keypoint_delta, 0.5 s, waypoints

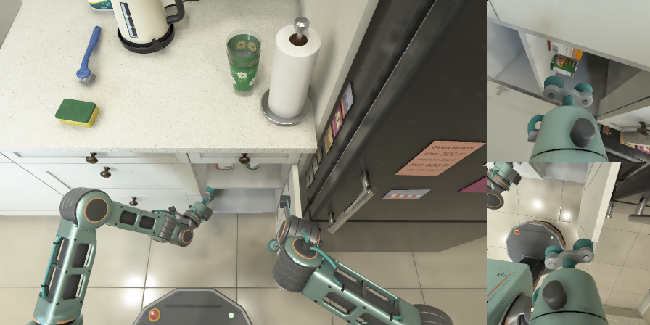R 101 815 176, -6 99 15, 92 0 38, 40. L -120 1062 408, 47 22 85, 10 -98 19, 40. Camera 1178, 0 89 45, 100 0 0

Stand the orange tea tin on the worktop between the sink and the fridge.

R500500500499500500499500500 L589570559380447523392450545
